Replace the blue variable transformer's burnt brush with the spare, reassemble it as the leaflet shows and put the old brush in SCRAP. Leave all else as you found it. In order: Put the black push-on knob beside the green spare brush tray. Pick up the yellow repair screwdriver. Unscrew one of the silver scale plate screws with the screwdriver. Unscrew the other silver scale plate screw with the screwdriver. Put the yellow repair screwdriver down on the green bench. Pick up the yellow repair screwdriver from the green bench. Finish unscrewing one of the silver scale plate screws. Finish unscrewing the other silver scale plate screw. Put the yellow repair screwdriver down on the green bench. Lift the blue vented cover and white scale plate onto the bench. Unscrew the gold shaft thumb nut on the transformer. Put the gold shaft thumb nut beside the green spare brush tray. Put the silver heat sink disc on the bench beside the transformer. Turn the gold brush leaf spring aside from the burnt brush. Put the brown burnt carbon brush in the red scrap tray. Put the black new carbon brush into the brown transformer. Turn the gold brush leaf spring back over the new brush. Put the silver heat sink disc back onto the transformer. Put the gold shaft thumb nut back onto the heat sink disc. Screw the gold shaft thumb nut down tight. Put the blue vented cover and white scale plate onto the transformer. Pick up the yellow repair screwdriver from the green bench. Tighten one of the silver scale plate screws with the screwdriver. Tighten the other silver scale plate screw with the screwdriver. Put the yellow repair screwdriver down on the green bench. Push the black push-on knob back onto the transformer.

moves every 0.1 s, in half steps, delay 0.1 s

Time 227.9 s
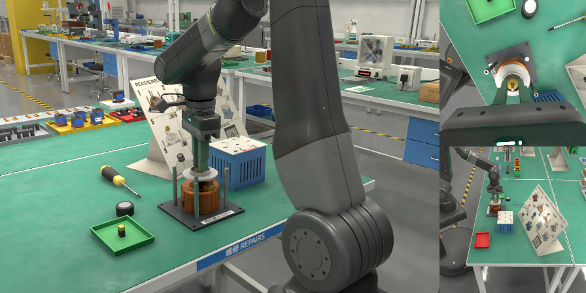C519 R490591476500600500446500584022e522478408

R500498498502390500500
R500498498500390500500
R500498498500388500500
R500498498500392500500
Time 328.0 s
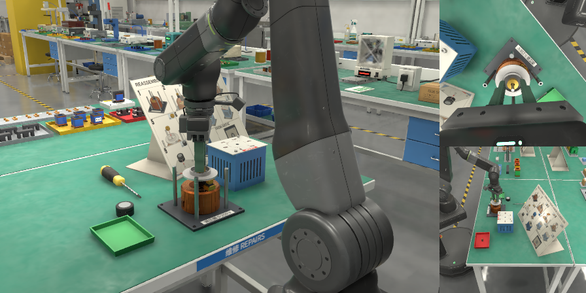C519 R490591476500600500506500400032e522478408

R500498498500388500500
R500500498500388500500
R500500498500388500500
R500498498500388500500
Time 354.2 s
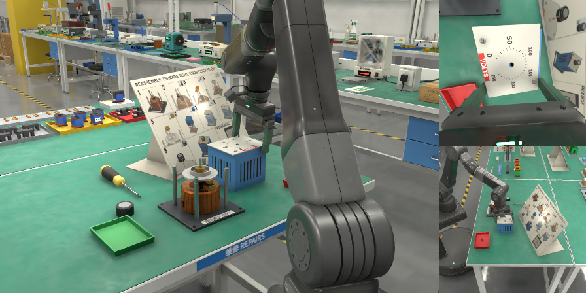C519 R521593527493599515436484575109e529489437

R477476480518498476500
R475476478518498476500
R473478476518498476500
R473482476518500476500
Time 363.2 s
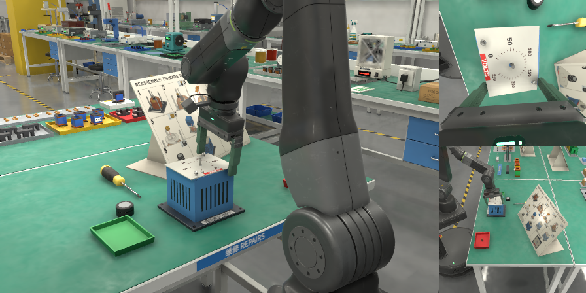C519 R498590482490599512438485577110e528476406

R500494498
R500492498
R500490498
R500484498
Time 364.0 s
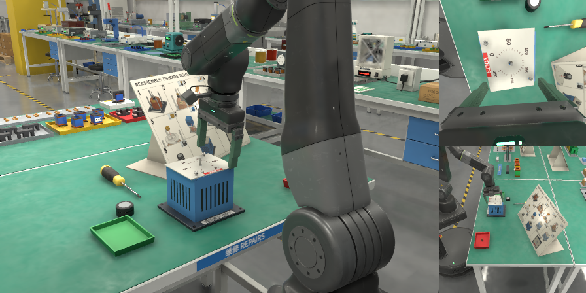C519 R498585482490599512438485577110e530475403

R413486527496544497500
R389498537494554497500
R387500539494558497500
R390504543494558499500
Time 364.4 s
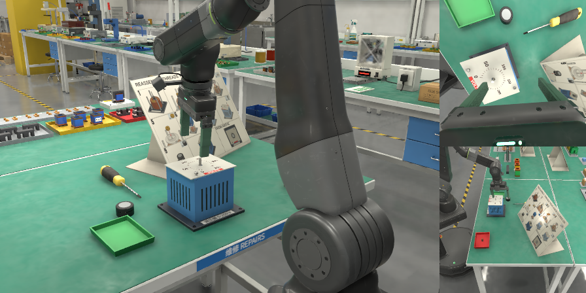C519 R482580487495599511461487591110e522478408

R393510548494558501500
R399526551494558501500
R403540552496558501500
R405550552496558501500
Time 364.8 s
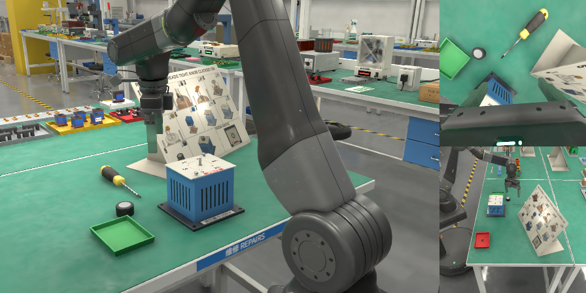C519 R459583498500600508504492600110e505488422

R408552554495558503500
R412552559495558503500
R415550562495558505500
R425546555495552505500
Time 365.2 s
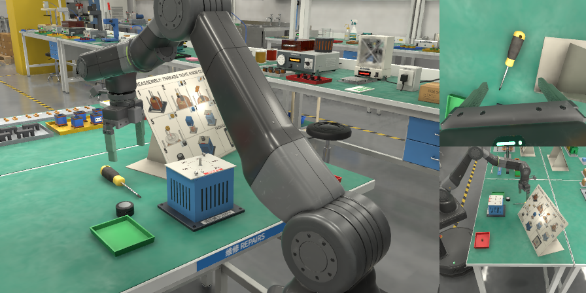C519 R438594510502600503546496589110e487505436

R440538547497542504500
R458524534500528502500
R475514518500516502500
R489504508500508502500
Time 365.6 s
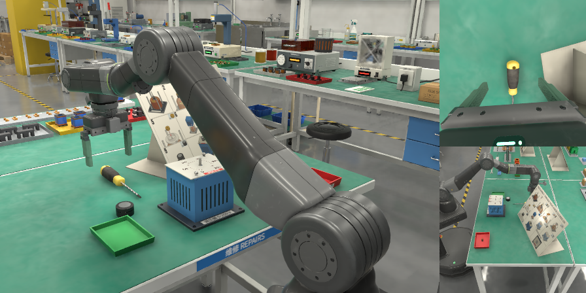C519 R425603520501600500572499570110e477524446

R495500503500504502500
hold
hold
hold
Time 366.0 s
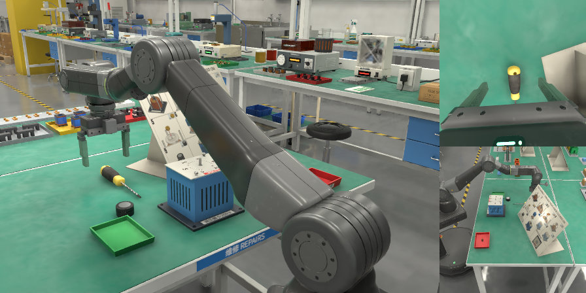C519 R423604521500600499574500567110e476527447

hold
hold
hold
R503498496
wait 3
R504508501502504500460
R505520505502508500460
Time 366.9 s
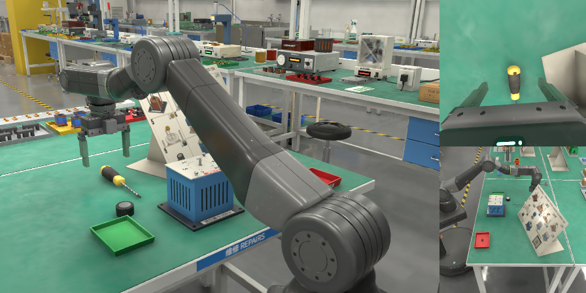C519 R423604521500600499574500567110e476527447

R504532503500506500460
R502540500500502500460
R502540498500500500460
R500530498500500500472
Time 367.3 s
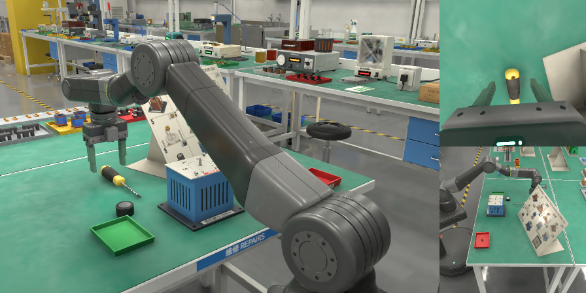C519 R423611522500600500577500564070e475529448

R500520498
R500512498
R502504498
R503500496
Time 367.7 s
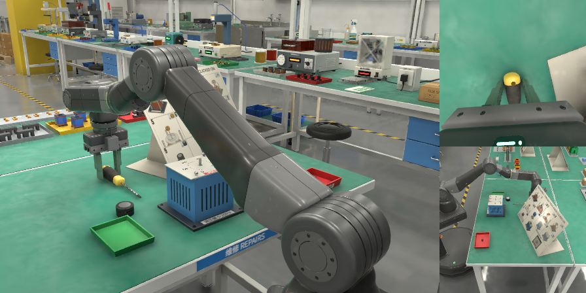C519 R423616522500600500577500564042e474531449

hold
R500498498
hold
hold
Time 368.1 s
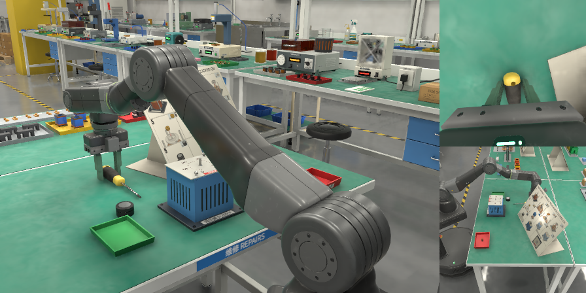C519 R423617522500600500577500564042e474531449

R502498498502500500460
R502498498502500500460
R501496496500500500460
hold
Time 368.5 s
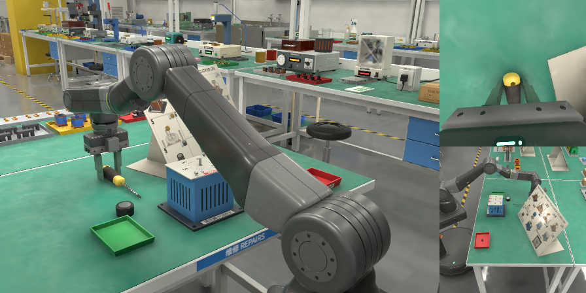C519 R423617522500600500577500564042e474531449

R500498498
R502498498500500500490
R502498498500500500490
R502498498500500500490
hold
R502492498
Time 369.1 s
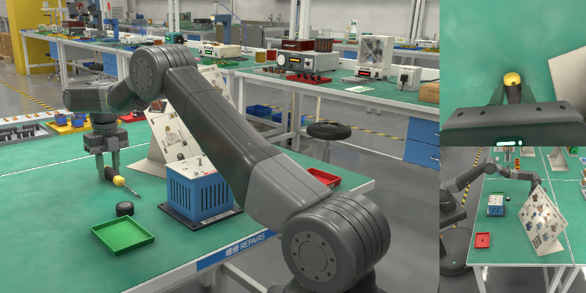C519 R423617522500600500577500564032e474531449

R502482498
R500464498
R501450496502500500500
R504430490504500503500
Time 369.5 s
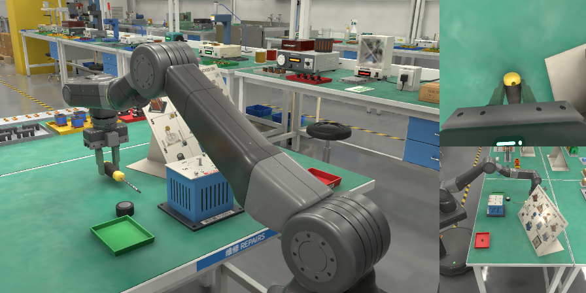C519 R423612522500600500577500564032e475530449

R508414485505500505500
R511400480509500507500
R514394476513500510500
R520404479522500518500
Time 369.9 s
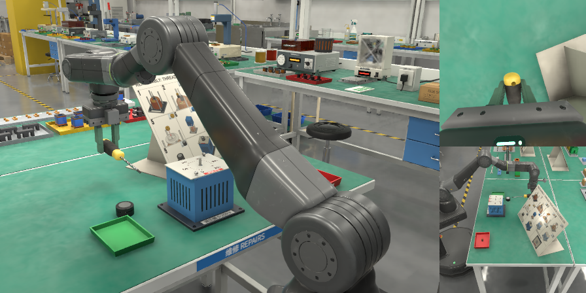C519 R425593519495600506577500564032e480518443

R530424487529500523500
R555446497534502528500
R579460500536502530500
R595462499532500525500
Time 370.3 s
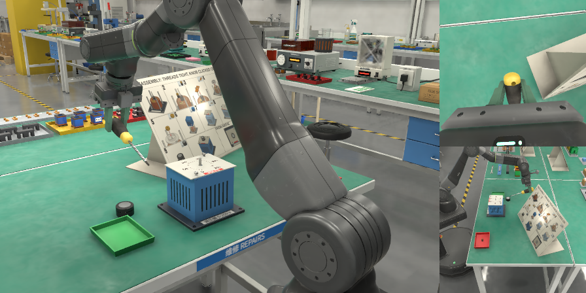C519 R434579518477593527577500563032e494497430

R598462497527500520500
R579478498516500513500
R557496501
R530502501
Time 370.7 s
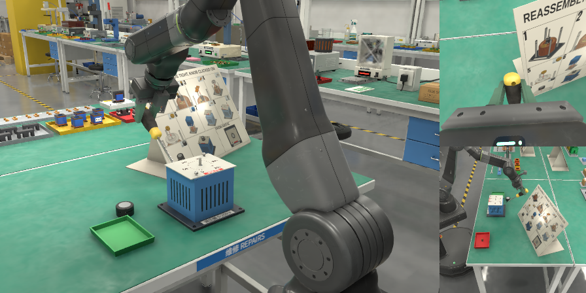C519 R452573518465584542577500564032e511484420

hold
hold
hold
R500498498502500500500
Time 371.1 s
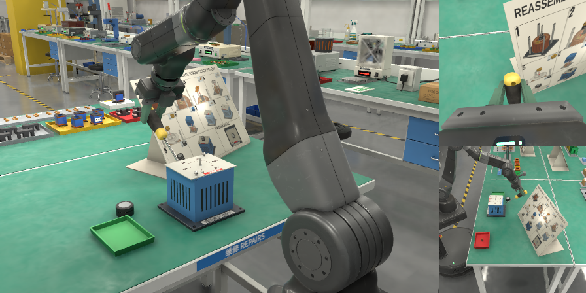C519 R455574518465584542577500564032e513484420

R500498498502500500507
hold
R503498494
R508498487
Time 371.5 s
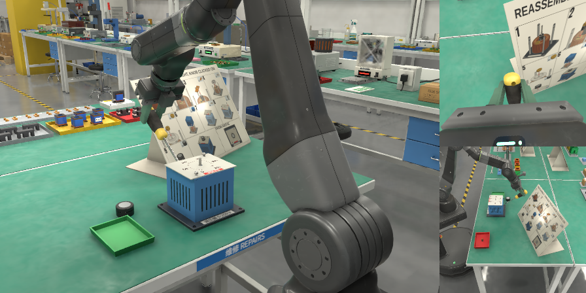C519 R455574518465584542577500564032e513484419

R513496480
R518486476496502497507
R520474477491502493500
R520466473487500490500
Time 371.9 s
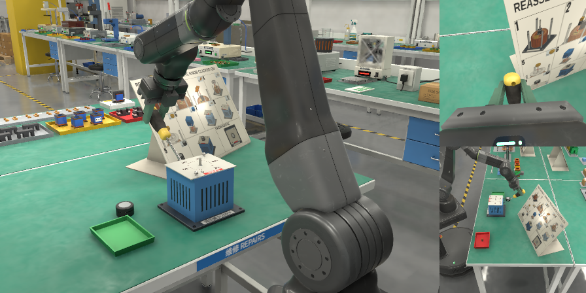C519 R457572515467585541578500563033e515482417

R525460468484500487507
R528456462482500485500
R531458458480500485500
R533460457480500485500
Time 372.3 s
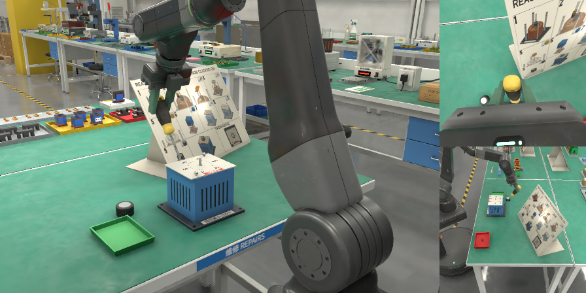C519 R463564508475592531577499563032e518480413

R535464455480500485500
R538468453480500485507
R538470451478500484500
R536476453480500485500
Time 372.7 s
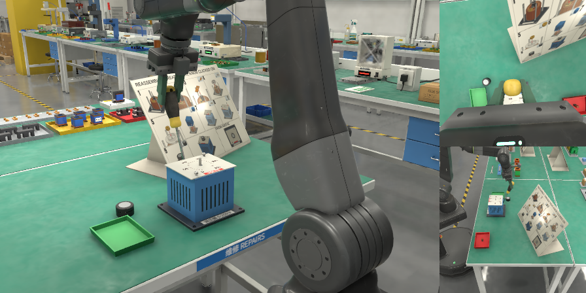C519 R471557499486597517577500563032e521478409

R533482455482500485500
R531486460484500487500
R526490466486500488500
R520494473489500490500
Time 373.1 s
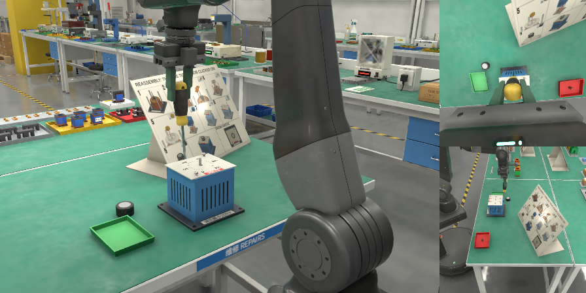C519 R477553490495600506577500563032e523477407

R516496478491500493500
R510496485
R505498493496500497500
hold
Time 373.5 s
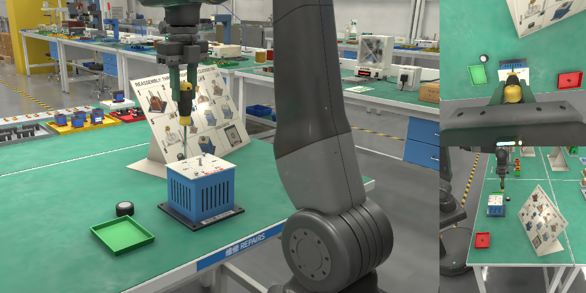C519 R480553487500600501577500563032e523477406

hold
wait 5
R500496498500500500490
R498492498
R498484502
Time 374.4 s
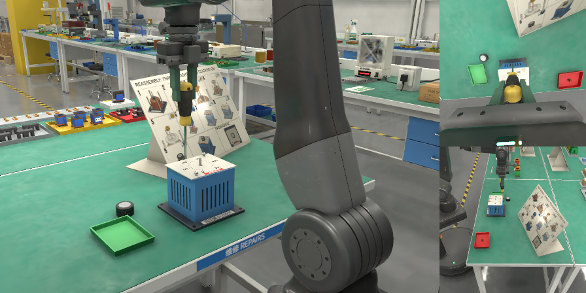C519 R480553487500600500577500563031e523477406

R498476502
R498468502
R498464500
R500472498
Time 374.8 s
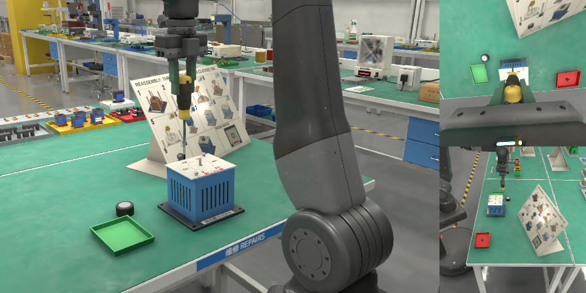C519 R479548488500600500577500563031e523477407

R501482496
R501490496
R500494498
hold
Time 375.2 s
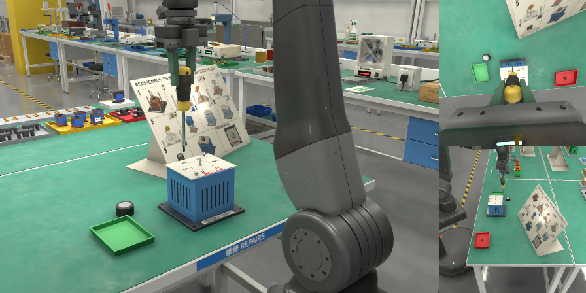C519 R479544487500600500577500563031e523477406

hold
R504490499500488500500
R506482499500470500500
R510484500500434500500
